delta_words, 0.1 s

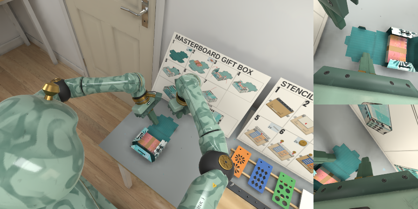R 141 712 447, 0 100 2, 88 0 47, 0. L 36 731 423, 46 82 -34, -59 0 -81, 0. Base. Camera 748, 5 82 58, 100 -6 0

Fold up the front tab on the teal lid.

R left 9 down 7 away 12 ccw 15 tipright 2 L down 8 near 1 tipleft 1 B500500500
